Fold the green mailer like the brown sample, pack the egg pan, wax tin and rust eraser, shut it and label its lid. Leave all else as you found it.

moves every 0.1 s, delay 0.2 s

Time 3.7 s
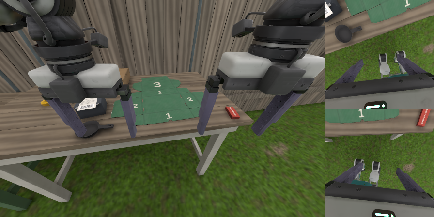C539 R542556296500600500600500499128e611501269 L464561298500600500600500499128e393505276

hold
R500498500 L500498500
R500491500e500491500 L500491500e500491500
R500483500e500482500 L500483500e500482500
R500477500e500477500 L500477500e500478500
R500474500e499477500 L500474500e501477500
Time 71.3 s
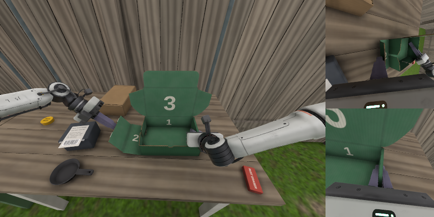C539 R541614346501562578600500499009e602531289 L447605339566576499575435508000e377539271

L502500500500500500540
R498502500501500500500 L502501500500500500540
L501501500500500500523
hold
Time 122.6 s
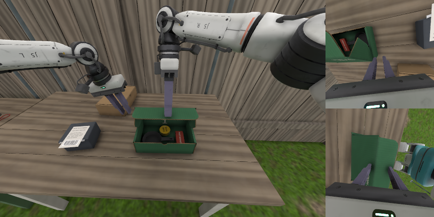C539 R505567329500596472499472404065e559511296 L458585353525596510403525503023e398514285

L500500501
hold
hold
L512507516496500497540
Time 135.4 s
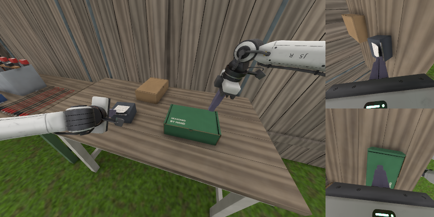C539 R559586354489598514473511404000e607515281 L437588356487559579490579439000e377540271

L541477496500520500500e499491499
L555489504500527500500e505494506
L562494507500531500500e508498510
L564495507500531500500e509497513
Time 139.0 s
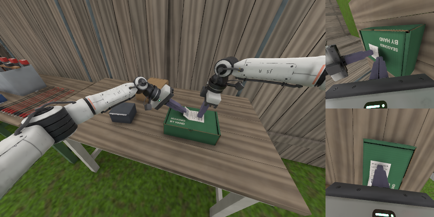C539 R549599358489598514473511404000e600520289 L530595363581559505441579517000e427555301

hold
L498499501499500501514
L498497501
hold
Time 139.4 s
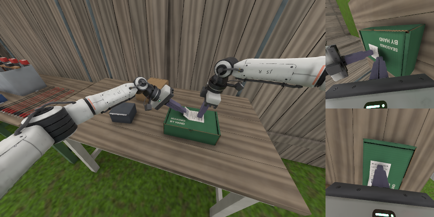C539 R549599358490598514473511404000e600520289 L530595363581559506441579518000e427555301

hold
L498497501
L496497502
L486497504
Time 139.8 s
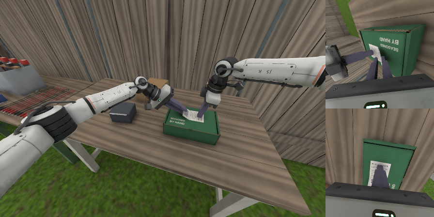C539 R549599358489598514473511404000e600520289 L529595363580559505441579517015e427555301

L471494508
L458483512
R501503500 L451473515
R501495500 L449467515
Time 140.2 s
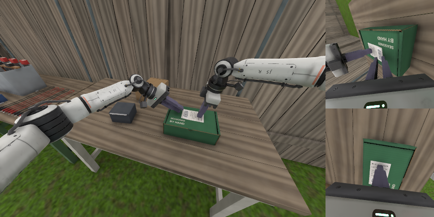C539 R549599358489598514473511404000e600520289 L518591366580559505441579517015e421553300

R498487500 L452468514
R484487504 L470479508
R472496508e477496511 L489493502
R477506507
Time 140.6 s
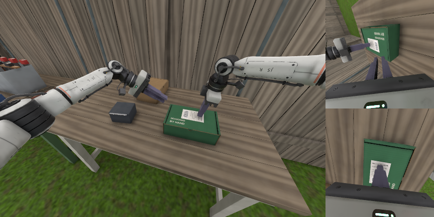C539 R548596358489598514473511404000e598519289 L499579371580559506441579517015e415547299

R491510503 L501501500
R499511500
R500510500
R500506501
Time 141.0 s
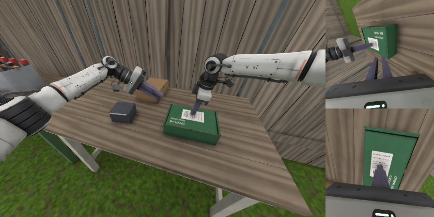C539 R540598360490599514473510404000e593520292 L499578371580559505441579517015e415547299

R500503501
R499495501
R496487502
R483487505
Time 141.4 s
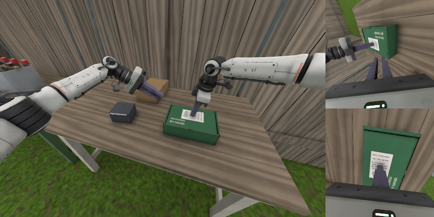C539 R540599360490599514473510404000e592520292 L499578371580559505441579517015e415547299

R472496507
R477506506
R490510503
R499511501
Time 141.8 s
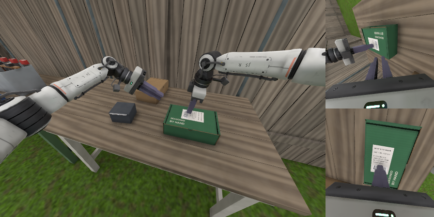C539 R532596362490599514473510404000e585519295 L499578371580559505441579517015e415547299

R500510500
R500506500
hold
L500501501
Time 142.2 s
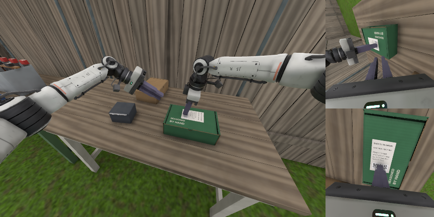C539 R531599363490598514473511404000e585521296 L499578371580559505441579517015e415547299

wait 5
L501501502
hold
hold
hold
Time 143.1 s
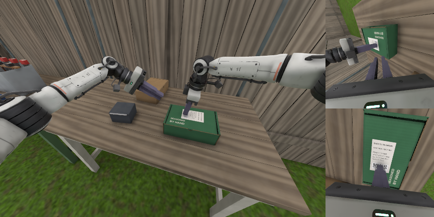C539 R531599363490598514473511404000e585521296 L499578371580559505441579517015e415547299

R502485500 L500500500500500500540
R507467498500500500540 L500500501500500500540
R524459493500500500540e519479486 L500500500500500500540
R542465487500500500540e532481479 L500500499500500500540
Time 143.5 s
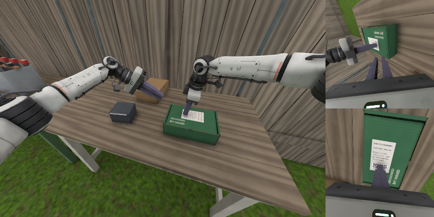C539 R531595362490599514473511404000e586518294 L499578371580559505441579517015e415547299

R554470485500500500540e540487474 L500500500500500500529
R557474483499500500540e540492472 L500500500
R557475483499500500530e537494472
R558476483e534497471
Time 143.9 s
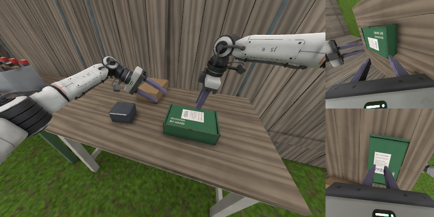C539 R550580357490598514473511404050e602511284 L499578371580559505441579517071e415547299

R558475483e530499471
R554477484e525500474
R533486490
R511495497
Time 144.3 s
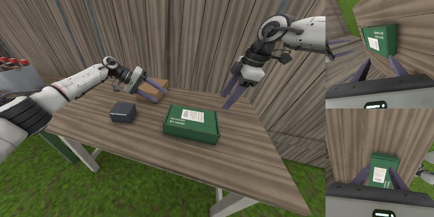C539 R578568349489598514473511404070e616511271 L499578371580559505441579517071e415547299

hold
hold
hold
hold
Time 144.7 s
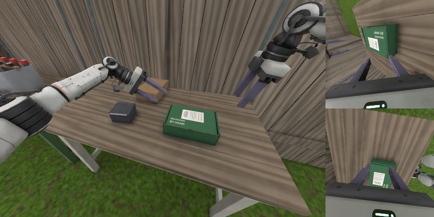C539 R581567348490599514473510404070e617511270 L499579371580559505441579517071e415547299

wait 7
L500500499
hold
L500500500
hold
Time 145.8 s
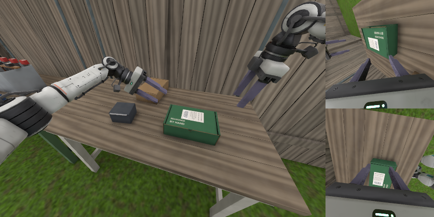C539 R581567348490599514473510404070e616511270 L499578371580559505441579517071e415547299

hold
hold
hold
hold
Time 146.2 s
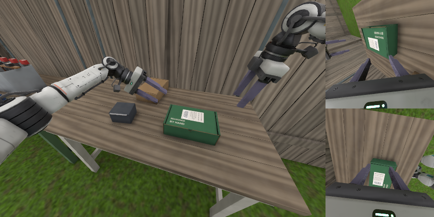C539 R581567348490599514473510404070e616511270 L499578371580559505441579517071e415547299

hold
hold
hold
hold
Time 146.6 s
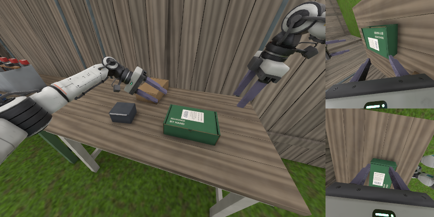C539 R581567348490599514473510404070e616511270 L499578371580559505441579517071e415547299

done
